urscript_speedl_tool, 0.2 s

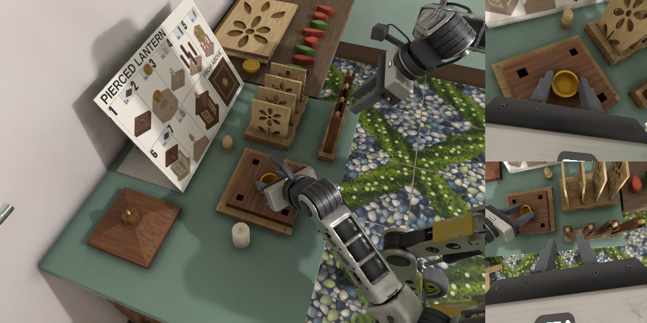R 236 542 563, -52 84 14, 26 0 97, 36. L 51 699 463, -37 67 64, 86 -1 50, 45. Base. Camera 746, -2 80 60, 100 2 0

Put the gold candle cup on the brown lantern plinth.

speedl(in_tool([0.000, 0.000, 0.000, 0.00, 0.00, 0.00]), a=5) # right
rq_move(171) # right
speedl(in_tool([-0.009, 0.001, 0.011, 0.00, 0.00, 0.00]), a=5) # left
rq_move(174) # left
set_base([0.000, 0.000, 0.00])
